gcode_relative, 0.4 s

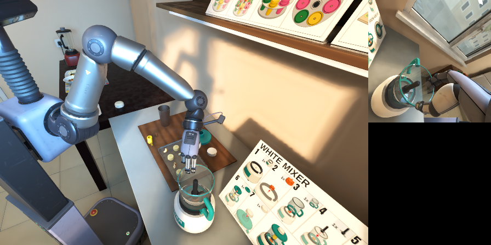R 159 -532 254, 1 -1 -100, -98 -22 0, 37, tips 13 14 105, 20 64 106, 5 63 106, -8 34 51. Base. Camera -191 -677 726, 70 35 -62, 44 -90 -1

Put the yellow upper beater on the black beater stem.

G91 G1 X70.6 Y61.7 Z-6.7 A-0.1 B0.1 C11.3 S39.8
M100 (middle) 0.0 1.1 0.0
M100 (ring) 0.0 -0.3 2.6
